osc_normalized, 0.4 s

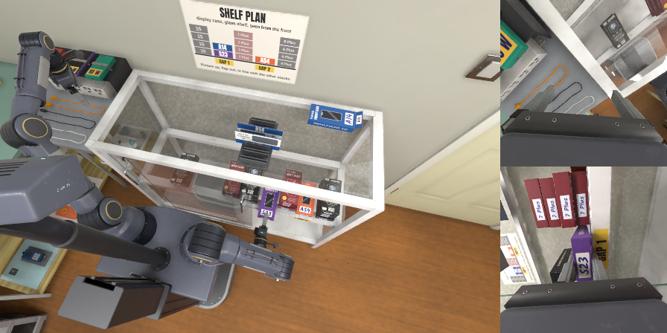R 323 -378 634, 100 0 0, 0 0 -100, 30. L 495 469 1223, 0 0 -100, -72 -70 0, 110. Base. Camera -26 -379 1949, 43 11 -90, 23 -97 -1

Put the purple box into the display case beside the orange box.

[0.088, -0.004, -0.024, 0.000, 0.000, 0.000, 0.56, 0.000, 0.000, 0.000, 0.000, 0.000, 0.000, -1.00, 0.000, 0.000, 0.000]
